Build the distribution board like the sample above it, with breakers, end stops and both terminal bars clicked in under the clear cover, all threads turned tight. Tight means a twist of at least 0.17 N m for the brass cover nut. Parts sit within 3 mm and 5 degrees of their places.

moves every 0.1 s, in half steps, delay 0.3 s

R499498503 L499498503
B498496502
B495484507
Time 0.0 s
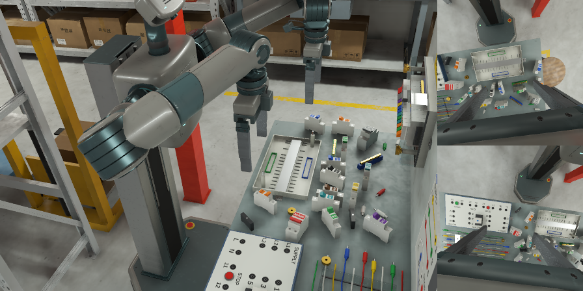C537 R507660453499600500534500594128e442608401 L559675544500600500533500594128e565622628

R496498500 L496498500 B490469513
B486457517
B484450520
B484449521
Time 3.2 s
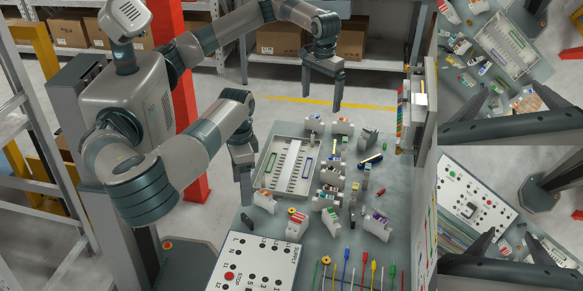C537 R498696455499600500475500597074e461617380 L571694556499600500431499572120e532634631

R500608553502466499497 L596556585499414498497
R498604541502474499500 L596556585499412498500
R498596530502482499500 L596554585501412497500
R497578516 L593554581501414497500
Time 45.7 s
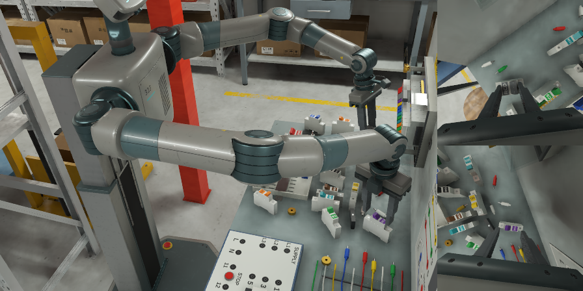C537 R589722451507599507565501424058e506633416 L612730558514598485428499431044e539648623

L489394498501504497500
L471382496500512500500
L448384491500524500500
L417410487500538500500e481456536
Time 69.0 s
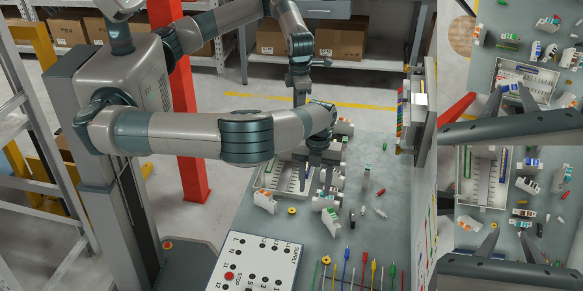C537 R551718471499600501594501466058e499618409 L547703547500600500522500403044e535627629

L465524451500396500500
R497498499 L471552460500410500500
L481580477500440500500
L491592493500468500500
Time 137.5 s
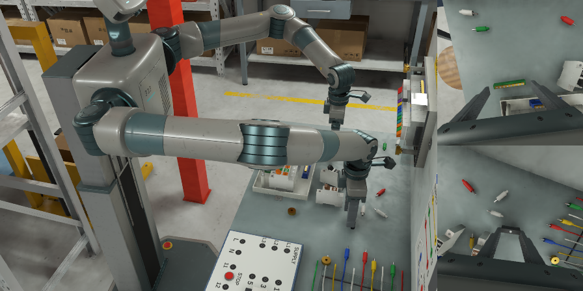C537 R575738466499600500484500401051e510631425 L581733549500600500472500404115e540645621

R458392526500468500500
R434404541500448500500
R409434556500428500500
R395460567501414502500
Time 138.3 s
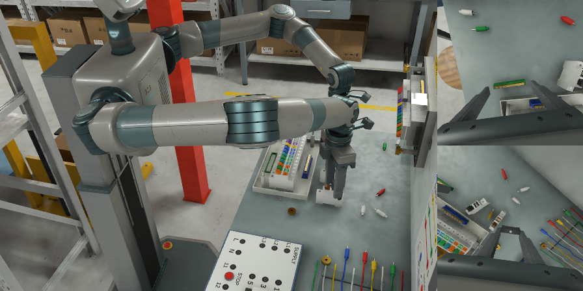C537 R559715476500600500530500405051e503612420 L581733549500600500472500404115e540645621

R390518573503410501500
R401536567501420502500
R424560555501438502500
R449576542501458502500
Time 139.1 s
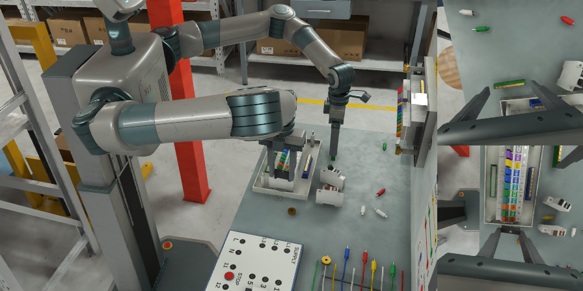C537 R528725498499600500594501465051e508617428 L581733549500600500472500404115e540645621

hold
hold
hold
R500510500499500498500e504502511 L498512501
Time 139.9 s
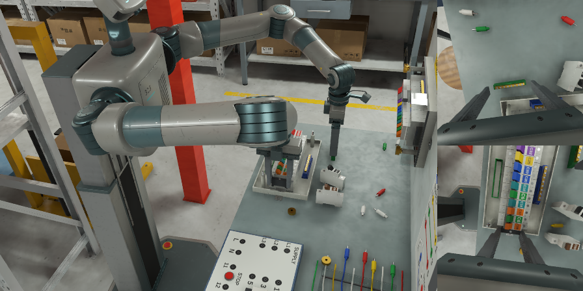C537 R527733500500600500595500467051e510620430 L581735549500600500472500404115e540646621

R497528499
R497526499
R496528499
R496530499 L498500501500500500471
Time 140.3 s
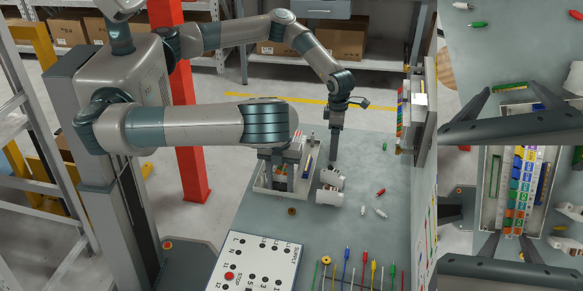C537 R528737500500600500594500467051e511623431 L581740550500600500472500404115e540648620

hold
hold
hold
R496522499
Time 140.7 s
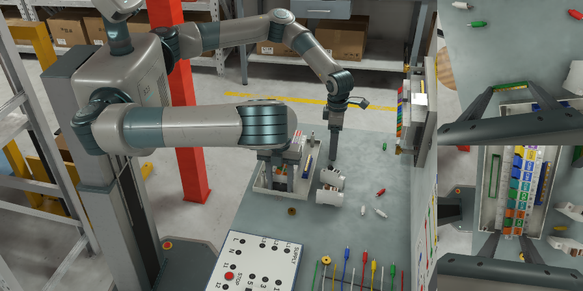C537 R528737500501600500594499467051e511624431 L581740549500600500472500404099e540648620

R496510499
R496502499
R496496499
R496494499
hold
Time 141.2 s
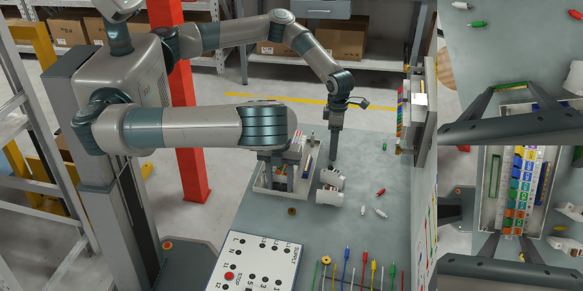C537 R528737500501600500594499467051e511624430 L581740550500600500472500404099e540648620

hold
hold
R496494499498500501513
hold
hold
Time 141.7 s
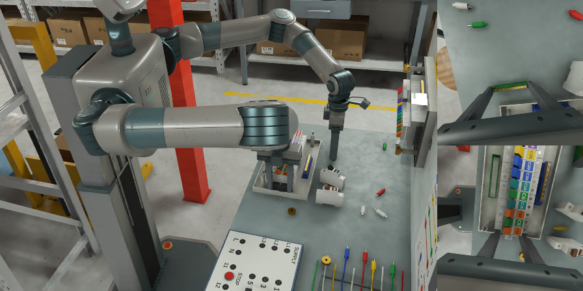C537 R528737500501600500594499467051e511624430 L581740550500600500472500404099e540648620

hold
R498498494 L497490499
R497494491 L497470499
R496480489 L493438498
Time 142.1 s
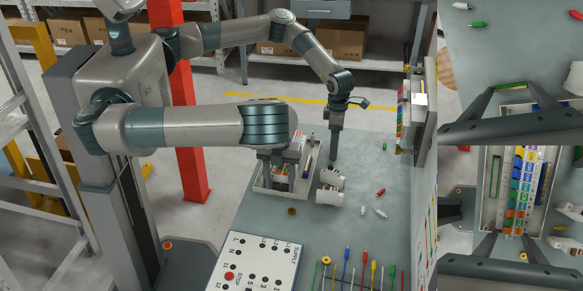C537 R528737500501600500594499467064e511623431 L581740550500600500472500404099e540648620

R494462489 L483404495
R498438477500500500503 L461390493
R506418457e469446454 L433394486500502500500
R514418427500500500504 L402420482
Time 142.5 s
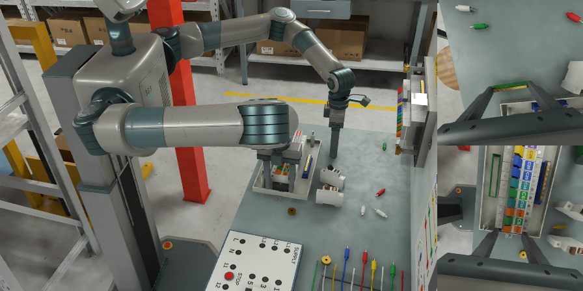C537 R528735499501600499594499467064e510621429 L581734550500600500472500404099e539644622

R519436398500502500500 L379450477501504502500
R524462377501502502504 L367476473501504502500
R526482365 L361490473501504502500e499490498
R527494361500502500504 L359496474501504502500
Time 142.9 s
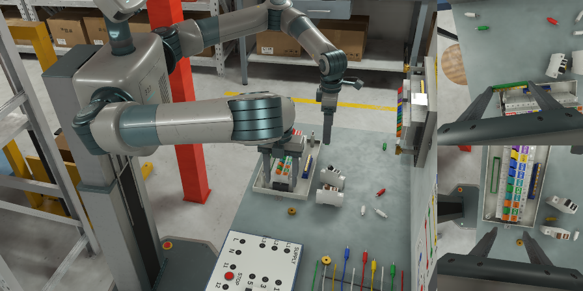C537 R529723491501600499594499467071e503613419 L570718548500600500472500404099e537636626

R527498361e439510413 L357498475501504502500
R527498361500500500503e440512422 L362508475501504502500
R527498361e443514429 L369522477501504502500
R527500361498502501504 L391546482
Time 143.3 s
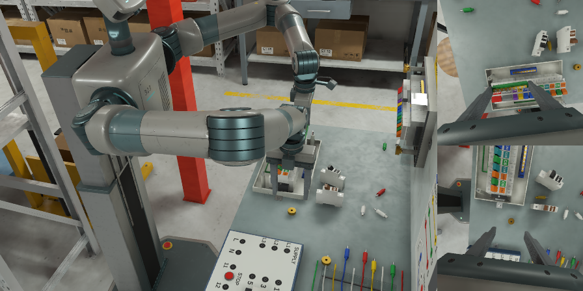C537 R534720469500600500594500466079e492614402 L547716543501600500469500405099e537635626

R527500361 L428572488
R527502361497502499504 L461582493
R527500363 L482574498
R527498363500500500504e461520463 L494550500
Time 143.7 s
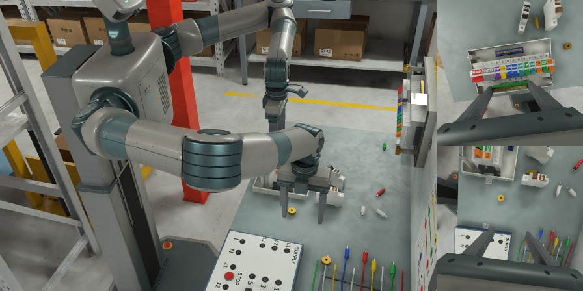C537 R539719445500600500594501466086e482616390 L527721539500600501468501405099e540639621

R527498363 L496526501
R527498361500502500504
R527498361
R527500361497502499504
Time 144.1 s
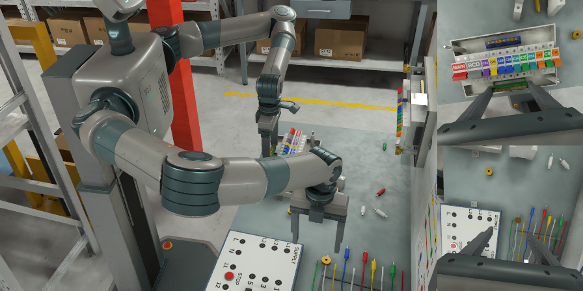C537 R544720422499600501594501465094e474619382 L523732539499600501468500405099e540646619

R527502363
R526508372497502499503e508528499
R524518383
R517528411
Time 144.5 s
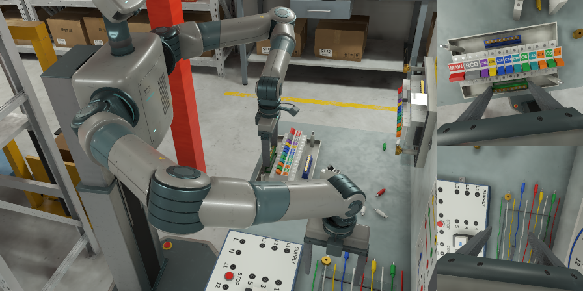C537 R549720398499600501593501465102e470624378 L523733539500600500467500405099e540647619

R509538448
R503534480
R501522496
hold
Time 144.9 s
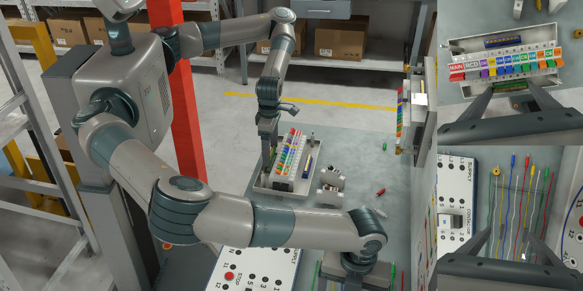C537 R553724379499600501593501464105e472629378 L523733539500600500467500405099e540647619

hold
hold
R497498503
hold
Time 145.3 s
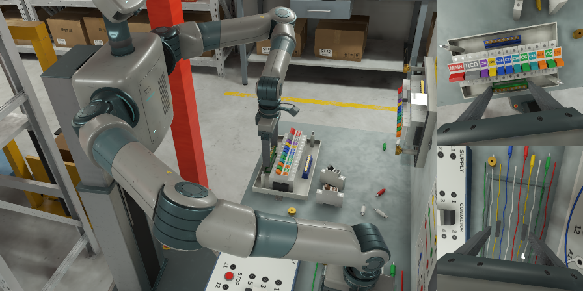C537 R553728377499600500593501464105e472631378 L523733539500600500467500405099e540647619

L499500503
L499500504
hold
hold
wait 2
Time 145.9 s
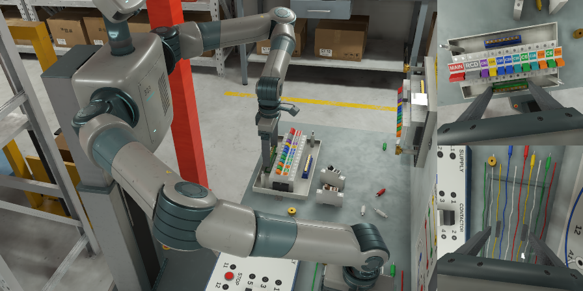C537 R553728377500600500593501464105e472631378 L524733539500600500467500405099e540647620

R501506502 L497510503499502498500
R503514503 L498520505
R503520503 L498526505e500510500
R501520504 L499526503e501512502
R499514503 L499526503e500516500
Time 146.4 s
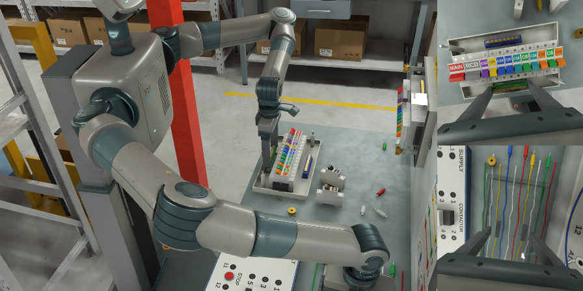C537 R553729377500600500593501464105e473632379 L523735539500600500467500406099e540648620

L498526501e500520500
L499526503e499520498
L499528503e501516496
R501500502 L499530503500500500500e501516496
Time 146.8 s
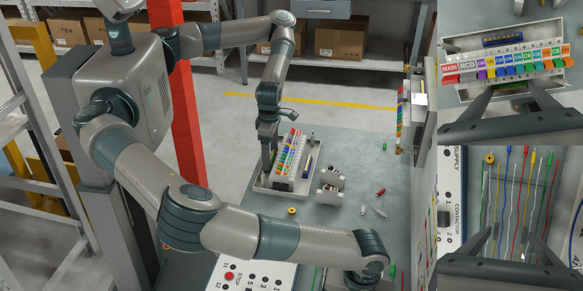C537 R554732378499600500593501464105e474634379 L523739539500600500467500406099e540650620

Le499520498
hold
R503498501500498500470
R501496502
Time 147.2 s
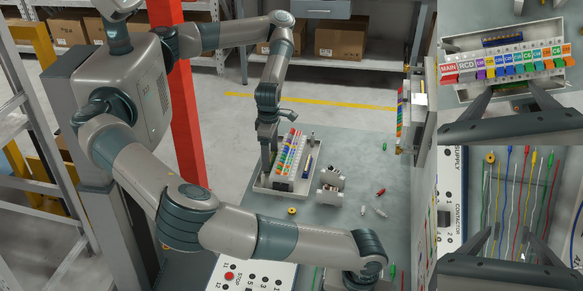C537 R553732378500600500593500464105e474634379 L524739539501600500467500406099e540650620

hold
hold
L499524503
L499514503
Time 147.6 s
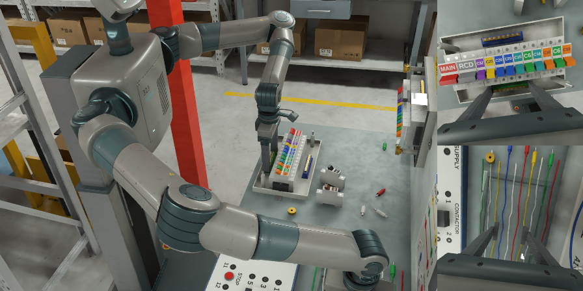C537 R554732378500600500594500465089e474634379 L524739539501600500467500406099e540650620

L499504503
L499498503
L499494503
L499492503
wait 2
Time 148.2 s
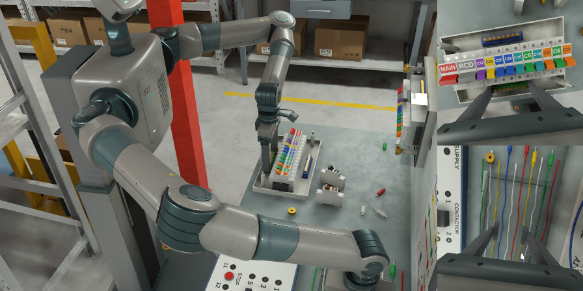C537 R554732378500600500594500465089e474634379 L524739539501600500467500406099e540650620

hold
hold
R498496505
R498496507
hold
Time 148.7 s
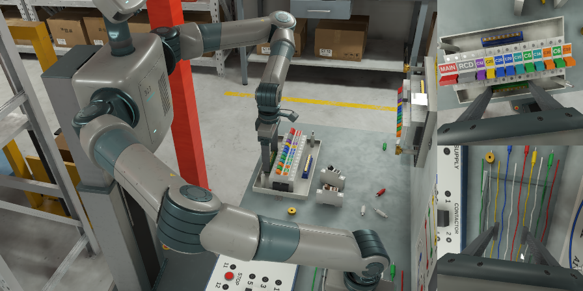C537 R554732377500600500594500465089e474634379 L524739539501600500467500406099e540650620

hold
hold
hold
R497476503 L499492503500500500515
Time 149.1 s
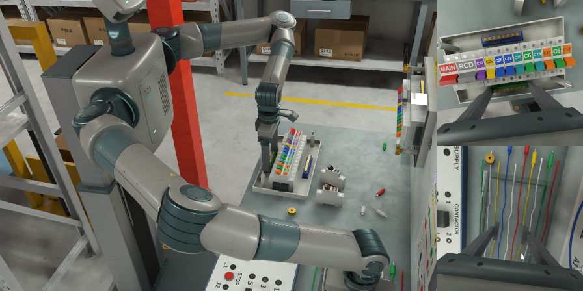C537 R554732378500600500594500465089e474634379 L524739539501600500467500406099e540650620

R497452503
R497416510
R497392522e498446505 L497496503
R495388551 L499480503
R492402584 L499458503
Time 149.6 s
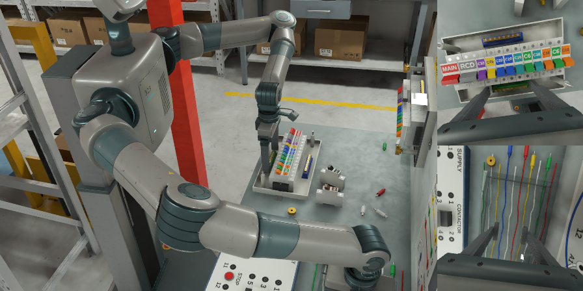C537 R554726378500600500594500465089e473631379 L524738539501600500467500406114e540650620

R487432613 L504426505e500446506
R484460629 L514404510500500500490
R483482638e527470527 L544408522
R484490640 L575428537501500502490
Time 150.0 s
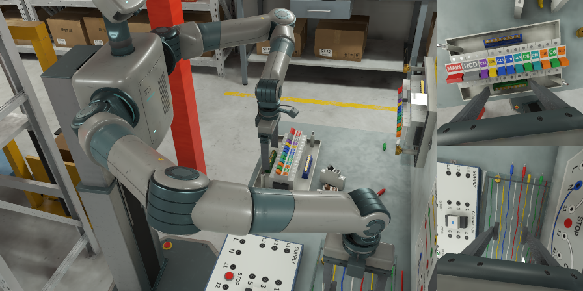C537 R553710390500600500593500464089e471620379 L524733539501600500467500406114e540646621

R485494641 L600458549
R485496641501498502500 L614480557500500500490
R483496642 L619492559500500500500
R483496642e550480552 L622496561500500500490
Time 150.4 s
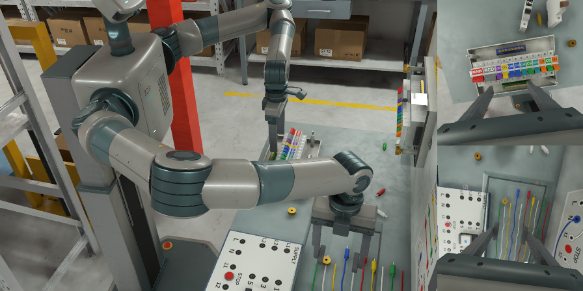C537 R551708413500600500593500464089e474615384 L535720544500600500467500406094e537637628

R482496640e552480556 L621496559
R482496640e557480565 L621496559499500498490
R484496640502498499500e555484565 L621496559
R484496640e558486573 L621496559501498497489
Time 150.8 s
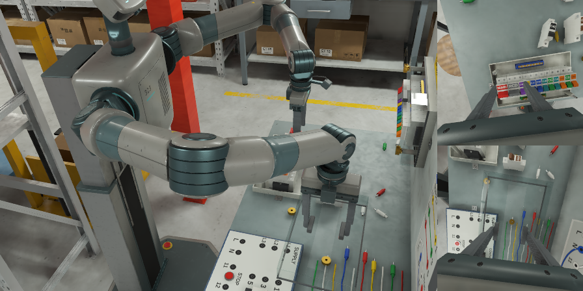C537 R549708437499600500594501465089e482611392 L555719554499600500467500406074e533637635

R484496640e558486579 L621496559
R484496640 L620496557501500497490
R483496638 L618496556
R483496638 L612496553501500497496
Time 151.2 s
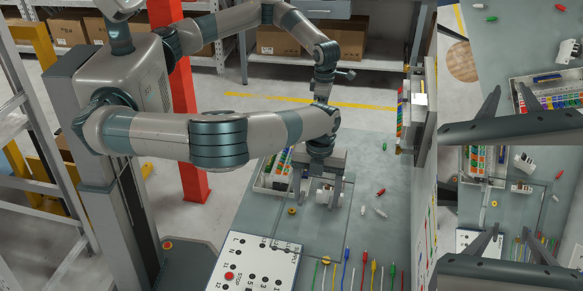C537 R546708460499600500594501466089e491608403 L576719564499600500467500406053e532637636

R483496638 L594496543
R483496638e550496605 L571496532
R482496638500498500500e547498608 L540498517
R482496638e542500612
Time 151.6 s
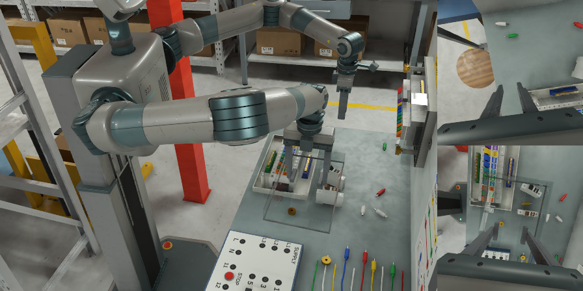C537 R544708484499600500594500466089e501606419 L596718573499600500467499406039e535638632

R482496638e539506614
R483496638502498499500e534510613
R483498638e529510617 L497496499
R485504631
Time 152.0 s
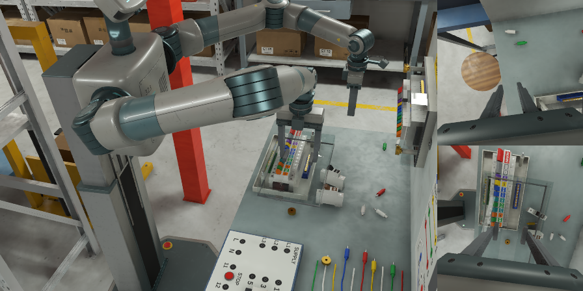C537 R542708508499600499594500466089e508605438 L601718576499600500467500406039e536639630

R488530602
R490556567
R494566530
R495558510
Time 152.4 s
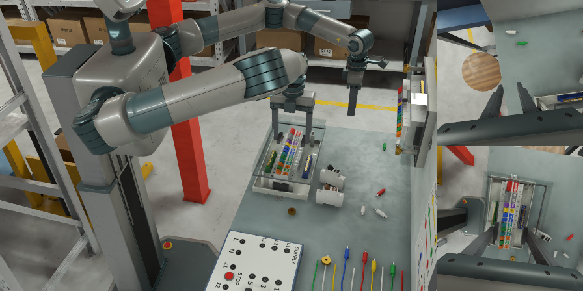C537 R540709530499600500594501467089e512607457 L601718576500600500467500406039e536639630

R496534501
hold
hold
hold
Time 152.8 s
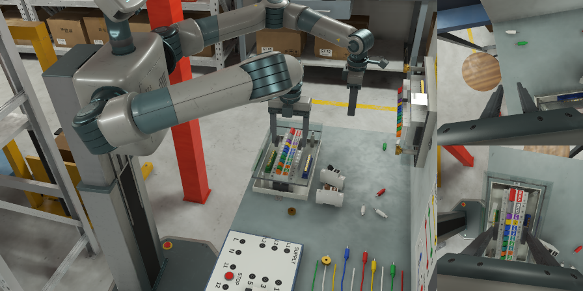C537 R539720534499600500594501467089e515614462 L601718576500600500467500406039e536639630

hold
hold
hold
hold
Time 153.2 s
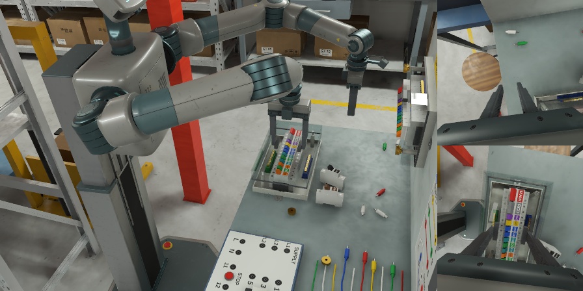C537 R539720534499600500594501467089e515614462 L601718576500600500467500406039e536639630

R497496497
R496498495 L496496495
R497498492
hold
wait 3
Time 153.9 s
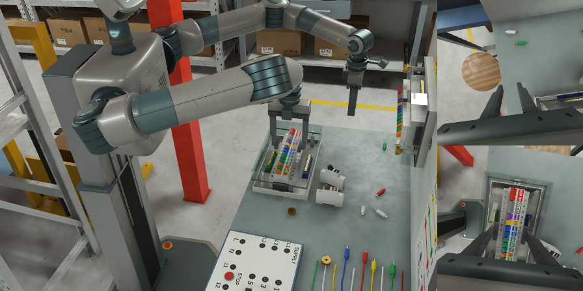C537 R539720534499600500594501467089e515614461 L601718576500600500467500406039e536639630

R497504499
R497512499499498498500
R497520499
R497524499
R497528497
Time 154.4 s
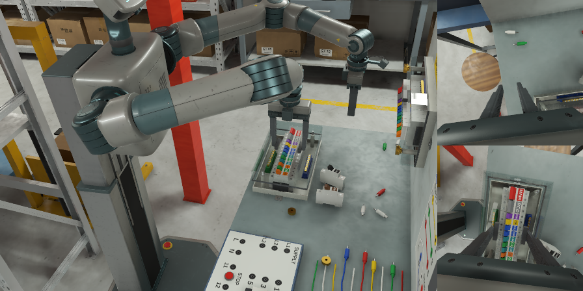C537 R539721534500600500594500467089e515615461 L601718575500600500467500406039e536639630

R497526497
R497518499
R497506499
hold
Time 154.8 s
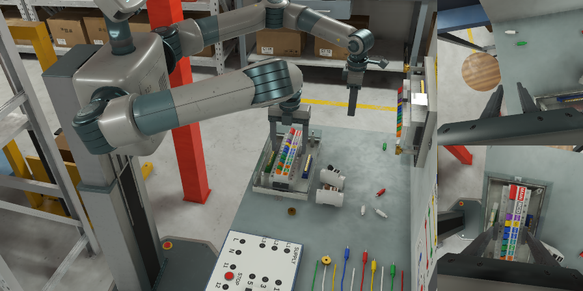C537 R539726533500600500595500468089e516618462 L601718576500600500467500406039e536639630

hold
R497502499500500500515
L497496499
hold
hold
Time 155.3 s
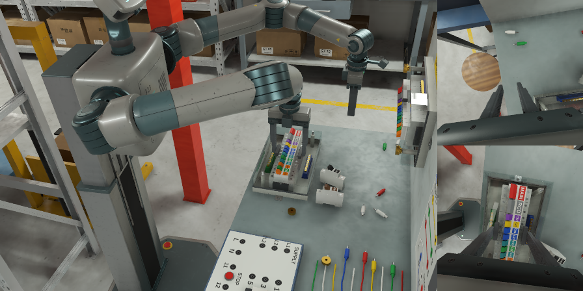C537 R539727534500600500595500468089e516619462 L601718575500600500467500406039e536639630

R497494499 L494496496
R497478497 L486498484
R497462491500498500494 L473498465
R500454460500484500500 L454498438e510492480
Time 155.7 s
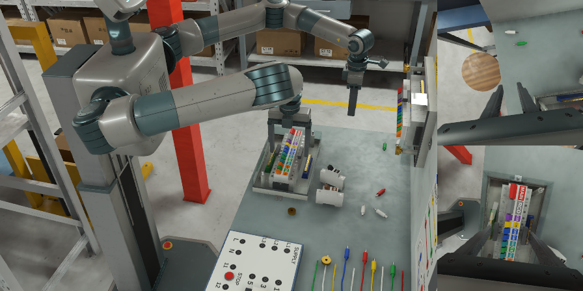C537 R539728534500600500595500468104e516619462 L601718575500600500467500406039e536639630

R505456424500468500493 L439498413
R509470388500454500500e484486402 L429498396
R511484371500446500492e481500388 L422498390
R513494364500442500500e476504385 L420498389
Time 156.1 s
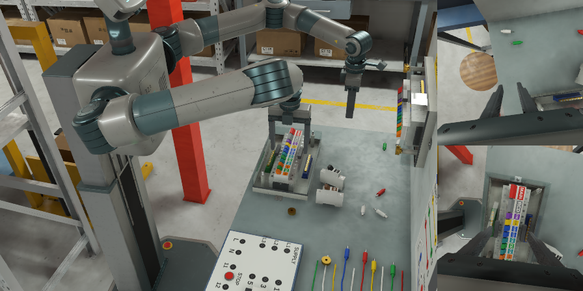C537 R540722530500600500596500472091e515615456 L596718569500600500467500406039e537637628

R513498364500440500493 L420498390
R511500364500440500500 L420500390
R510500362500440500492 L420500390
R510498363498440501500 L420500389
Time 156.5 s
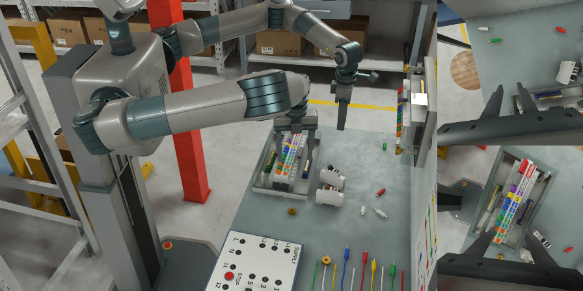C537 R542719509500600500600500503076e510614436 L584718551500600501467501406039e540637621

R512498362498440501493 L419498387e521498422
R512498362498440501500 L419498387e520500414
R512500362500440500492 L420500389e518500409
R510500362500440500500 L420500389e515500405
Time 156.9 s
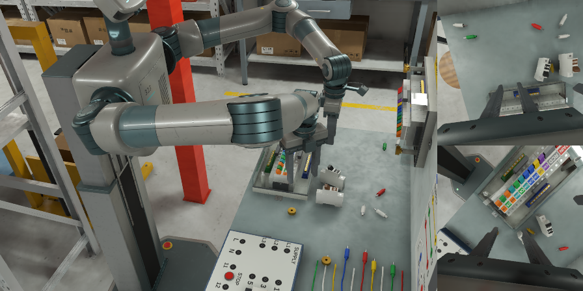C537 R545719486500600500593500538061e503617417 L571719532500600501467501406039e543637609

R513500364500440500493 L420500389
R513500364500440500500e447516430 L420498390
R512504368500440500494e452520438 L420500390
R511520375497444499500 L421502392
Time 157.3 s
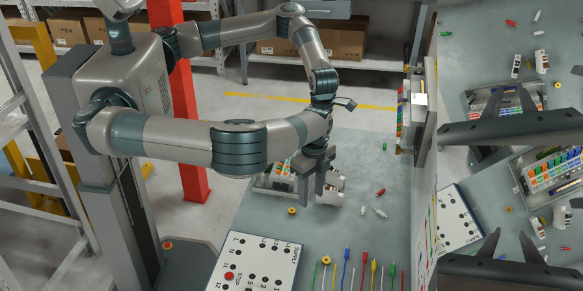C537 R547720463500600501574500568046e494620401 L558719513500600501467501406039e546636593

R509540388497450499500 L422508394
R506564415497462499500 L426524401
R505578443500474500500 L434542411
R501574472500486500500 L451564435
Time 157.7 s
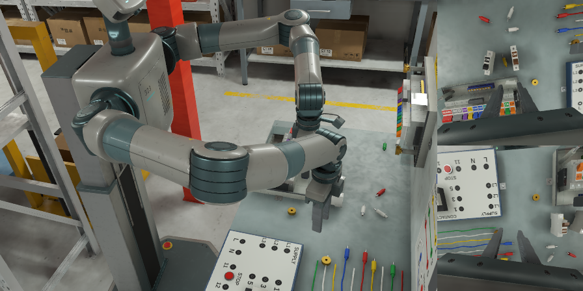C537 R549722440499600501547500588040e486624391 L545719494500600501467501406039e546636575

R500560489 L468576458
R500534500497498499500 L483574483
L492558494
L496536501
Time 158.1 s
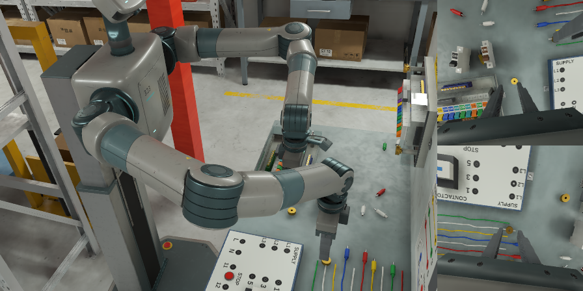C537 R550734430499600501533499594040e485633388 L535727480500600501467501406039e545643561

R497498503
hold
L498498501
hold
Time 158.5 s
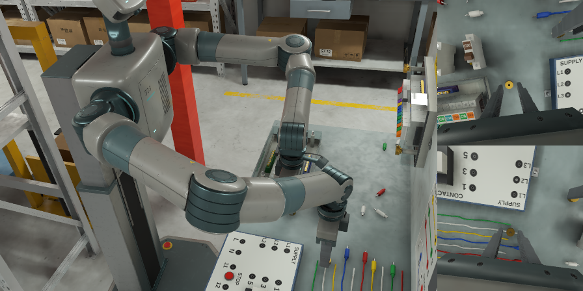C537 R550737431499600500533500594040e485634389 L533737478500600501467501406039e544648559

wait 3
R499498504 L500498506
R500498506
hold
hold
